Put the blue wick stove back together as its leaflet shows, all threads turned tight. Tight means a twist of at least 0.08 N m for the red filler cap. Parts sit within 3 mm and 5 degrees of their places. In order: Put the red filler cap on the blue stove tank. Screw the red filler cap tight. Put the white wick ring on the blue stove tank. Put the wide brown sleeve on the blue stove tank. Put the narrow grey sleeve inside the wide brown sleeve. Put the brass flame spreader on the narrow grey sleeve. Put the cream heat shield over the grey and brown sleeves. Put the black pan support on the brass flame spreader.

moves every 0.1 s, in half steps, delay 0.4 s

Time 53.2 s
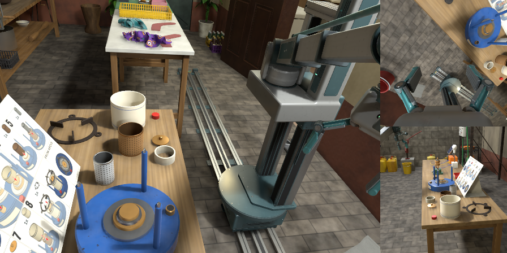C534 R565572328472596495421480558096e584526355

hold
R494500510500502500500
R487500527498506499500
R475502552498512496500
R464504579498518496500
R452508599498524496500
R444512613496528495496
R443516619497530494500
R442518621497530494495
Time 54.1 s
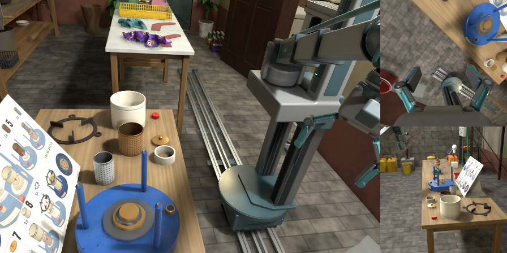C534 R562573334473596495424482562096e582526359

R443520619499532495500
R443520619498532496494
R443522619496532495500
R443522619496532495493
R443524619497534494500
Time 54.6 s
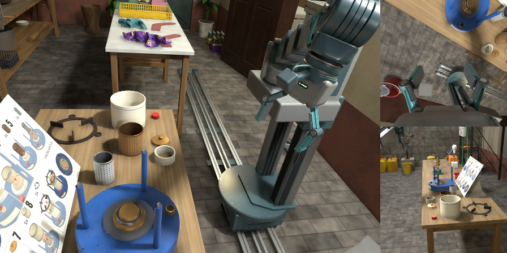C534 R549576360477597498438487578087e570529381

R441526618499534495493
R441528618499534495500
R444530618498536496494
R444532618498536496500
R444532618498538496494
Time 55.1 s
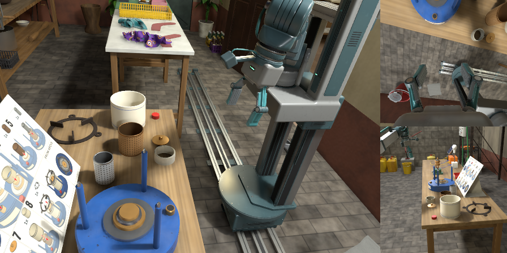C534 R535581387481598501460492591074e557534405

R444532618498538496500
R444534618498538496494
R444536618498538496500
R443538615498540496500
R443538615498540496500
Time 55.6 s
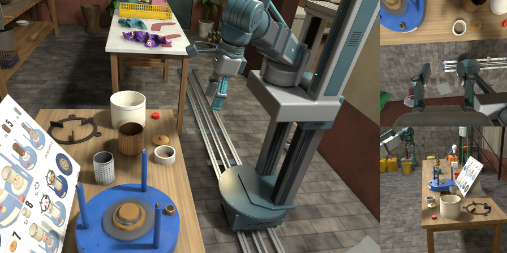C534 R521588414486599503487495599059e544540429

R445540616498540496500
R445542616498540496500
R446544614497542498500
R445546611497542498500
R445550611497542498500
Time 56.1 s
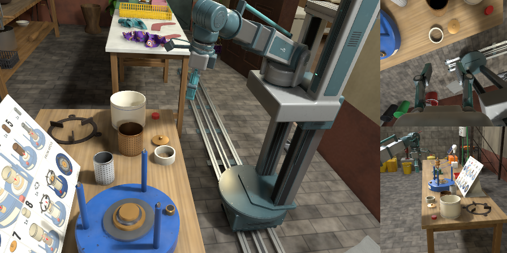C534 R508596440490599504518498598053e531547452

R445552611498542496500
R446556610498542496500
R448560606498542496500
R451566606497542498500
R452574599497540498500
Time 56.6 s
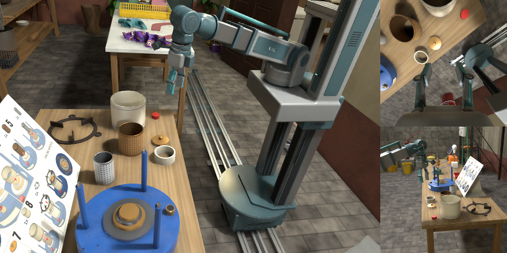C534 R495607466495600503549500587053e519556475

R455582594497538498500
R462586578498534499500
R473588556498528499500
R484578532498518499500
R494562515
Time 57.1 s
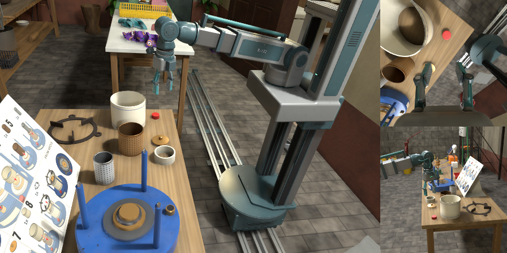C534 R483622489499600501575500567053e507568496

R498540503
hold
hold
hold
hold
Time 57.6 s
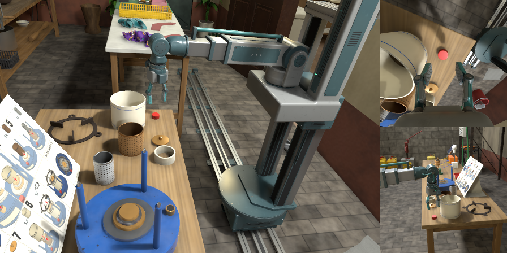C534 R478640499500600499585500553053e501583507

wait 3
R499534502500502500500
R497564501
R497576501
R497562501
R500544500
R500530500502500501468
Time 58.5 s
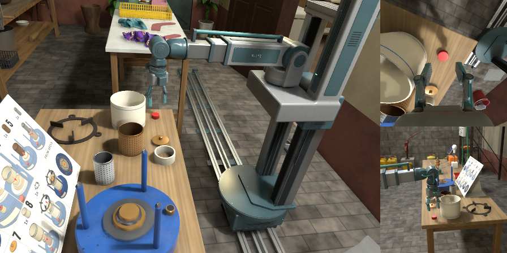C534 R478642499500600500585500553053e502586507

R500516500
R500508500
hold
hold
hold
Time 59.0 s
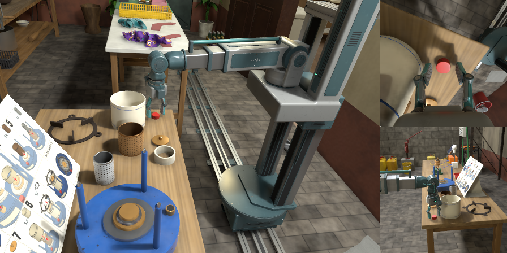C534 R477656499500600500585500553053e501597506

hold
hold
R500482500
R502464497
R512442479500502500500
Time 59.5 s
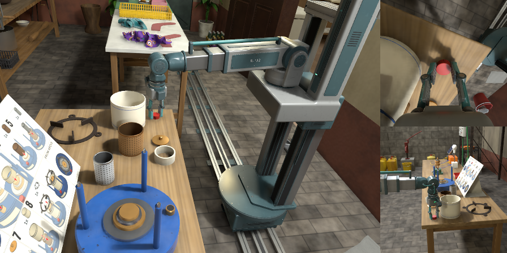C534 R477657499500600500585500553032e501598506

R525432457500504500500
R538434430
R546440409499504497500
R547450393
R547456386
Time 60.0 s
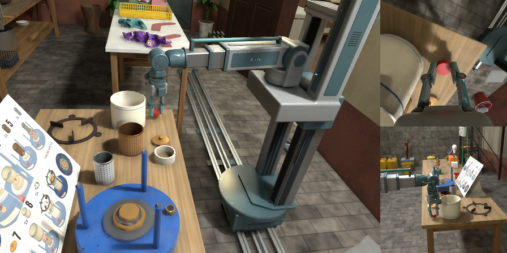C534 R478651498500600500585500552031e502594505

R545460385
R543464382
R538466379
R534470377
R531472377500502500500
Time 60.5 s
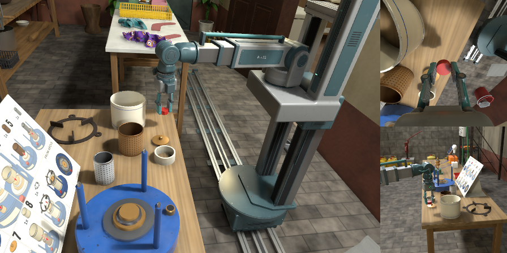C534 R488638478500600501586499550031e510583489

R528474375
R523474375497504501500
R520478373498504499500
R517480374498506499500
R514480372498508499500
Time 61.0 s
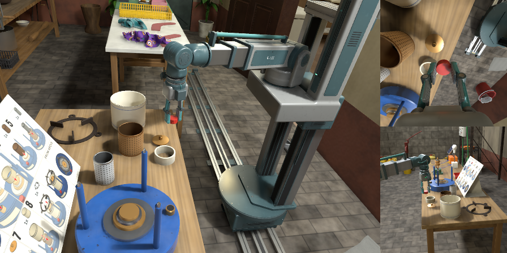C534 R497630451500600501587499550031e517576465

R512482371498508499500
R508484371500508500500
R503488370500510500500
R499490370500512500500
R494492370497514501500
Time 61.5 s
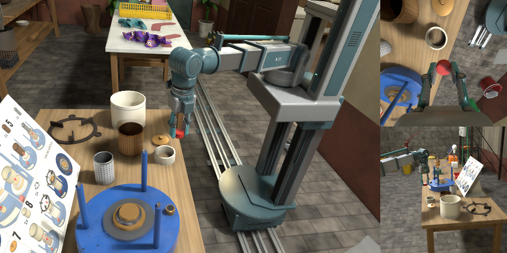C534 R502625422500600501589500546031e519572440

R491496370497514501500
R487504370498514499500
R484512375500516500500
R481526392500516500500
R483538417500514500500
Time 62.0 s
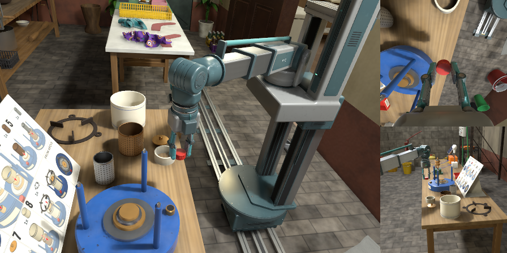C534 R503622392500600501592500539031e518569412

R488544452
R496540479497504501500
R499526497
hold
R500502500500500500500
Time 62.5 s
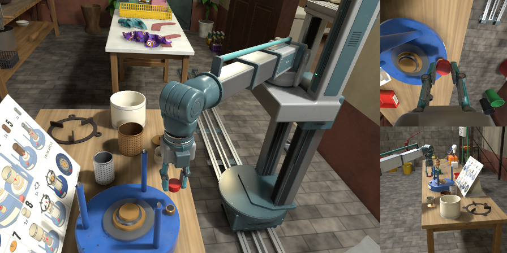C534 R500626366500600501596499527031e514572386

hold
hold
hold
hold
hold
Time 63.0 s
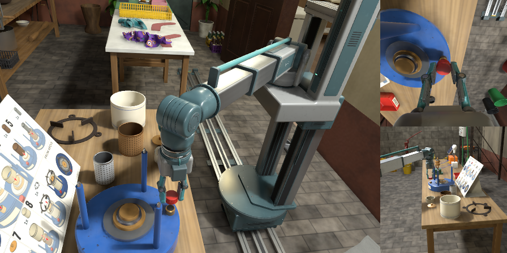C534 R500631364500600500597500526031e513576385

R499502497
R499506495
R499522495
R500538496
R501540498
R500534500
R500524500
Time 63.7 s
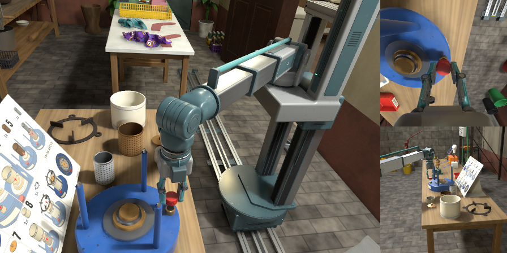C534 R500632363500600500597500526031e513577384

R500518500
hold
hold
R499504502
hold
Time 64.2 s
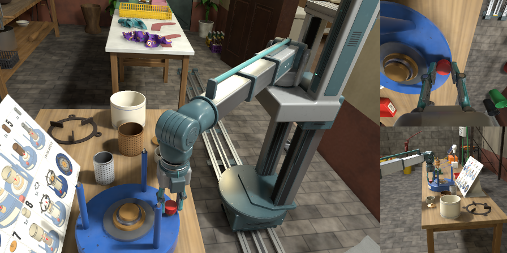C534 R500640363500600500597500526031e513583384

hold
R500504500500546500500
R500504500500592500500
R500504500502624501500
R499504502502632501500
R499504502502634501500
R499504502502634501500
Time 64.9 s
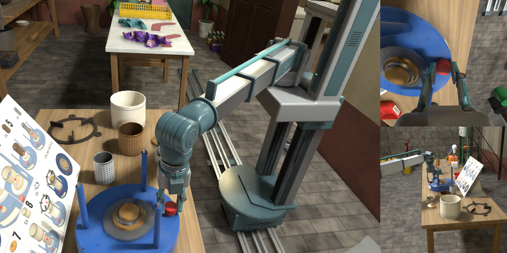C534 R500640363500600500599500511031e513584383

R499504502502634501500
R500504500502634501500
R500504500502634501500
R499504502502634501500
R499504502502634501500
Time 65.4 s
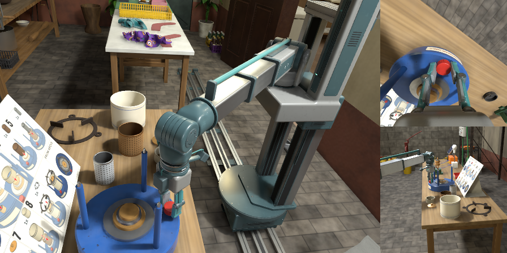C534 R500640363501600500561500421031e513584383

R499504502502634501500
R499504502502634501500
R500504500503634499500
R500504500503634499500
R500504500503626499510
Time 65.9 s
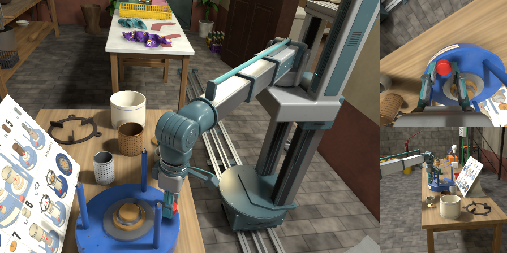C534 R500640363500600499463500407031e513584384

R499504502503586499500
R499504502501534498500
R500502500500464500500
R500498500500412500500
R500498500500380500500
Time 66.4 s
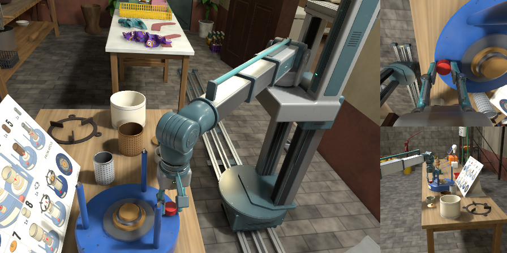C534 R500640363500600500402500481032e513584384

R500500500500370500500
R500500500500368500500
R500500500500368500500
R500500500501368498500
R500500500501368498500
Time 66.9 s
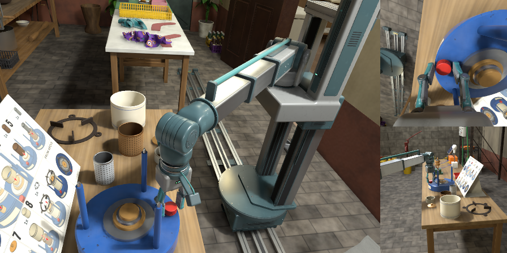C534 R500641363500600500420500440042e513585384

R500500500500368500500
R500500500500368500500
R500500500500368500500
R500500500500368500500
R500500500500368500500
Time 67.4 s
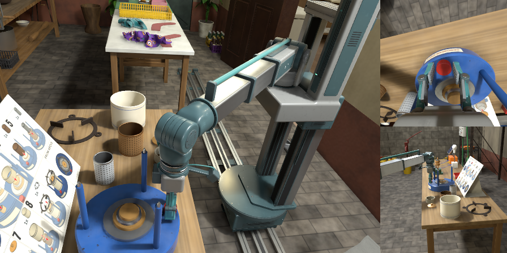C534 R500641363500600500511500401042e513585383

R500500500500368500500
R500500500500368500500
R500500500500376500486
R500500500500416500500
R500500500500470500500
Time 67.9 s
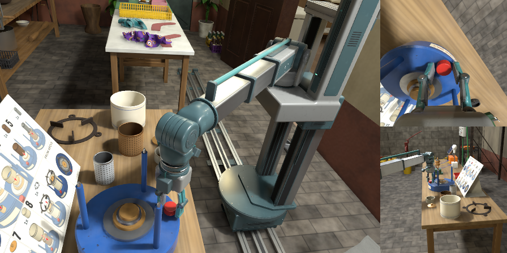C534 R500641363500600500591500459042e513585384

R500502500500538500500
R500502500500590500500
R500502500500620500500
R498502499500630500495
R498502499500632500500
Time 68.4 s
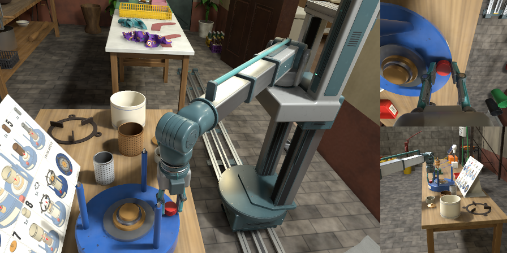C534 R500641363500600500598500521032e513585384

R498502499500632500500
R498502499500632500500
R498502499500632500500
R498502499502632501500
R497502501502632501500
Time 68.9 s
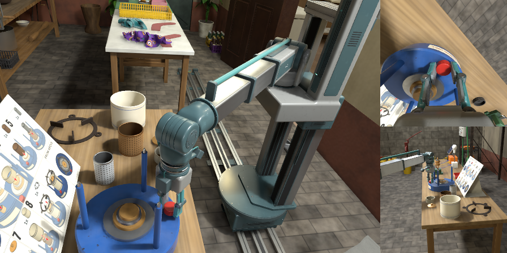C534 R500641363500600500575500434032e513585384

R497502501502632501500
R497502501502632501500
R497502501502632501500
R499502502502632501500
R499500502502632501500
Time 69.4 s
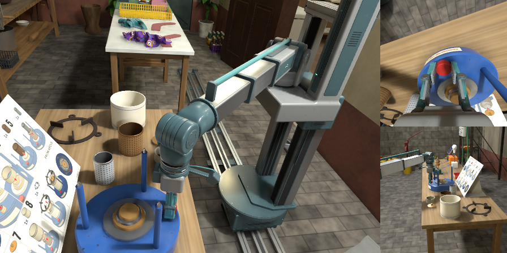C534 R500641362500600500482500402032e513585383

R499500502502624501500
R499500502500586500500
R499500502500542500500
hold
hold
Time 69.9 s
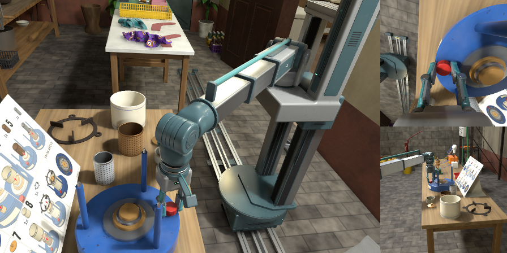C534 R500641362500600500406500466032e513585383

hold
R499500502500498500510
R499500502500488500500
R499500502500450500500
R500500500500408500500
R500500500500380500500
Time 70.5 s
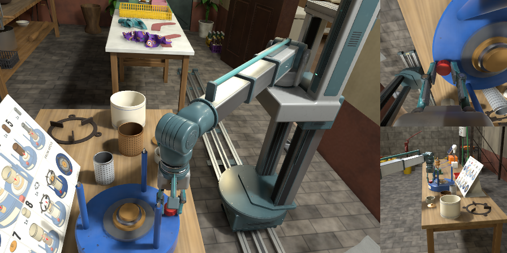C534 R500641362500600500400500493032e513585383

R500500500500372500500
R500500500500370500500
R500500500500368500500
R500500500500368500500
R500500500500368500500
